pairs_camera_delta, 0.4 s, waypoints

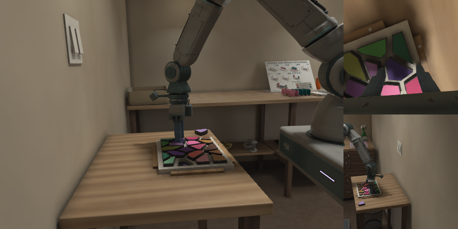R 27 79 891, 3 98 19, 18 -20 96, 57. Base. Camera 288, -3 -98 -20

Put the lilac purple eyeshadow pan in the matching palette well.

position x=+15 y=-34 z=+19 rotation rx=+0.3 ry=+8.9 rz=+1.8 grip=-9 | base forward=+0 left=+0 turn_left=+0.0
